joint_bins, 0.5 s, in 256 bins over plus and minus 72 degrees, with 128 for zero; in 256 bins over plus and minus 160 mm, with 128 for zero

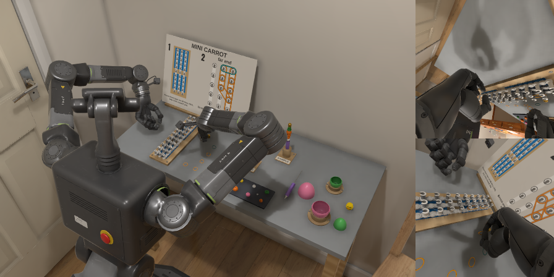R joints 125 22 -122 105 72 -34 56, 526 14 32, 3 3 -100, 75 67 4, 0, tips 17 42 107, 19 54 108, 6 43 67, -10 41 60, -21 40 55. L joints -55 135 47 83 153 -81 107, 479 187 61, -25 -93 -28, 38 -36 85, 1, tips 18 -35 106, 18 -59 108, 6 -43 74, -10 -40 66, -22 -39 59. Torso joints 167. Base. Camera -419 -680 1132, 59 42 -69, 54 -84 -5

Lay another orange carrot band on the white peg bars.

130 128 128 128 132 128 126 0 128 128 128 128 128 128 128 128 129 128 128 129 128 128 129 128 128 128 128 128 128 128 3 128 128 128 128 128 128 128 128 128 128 128 128 128 128 128 129 128 128 128
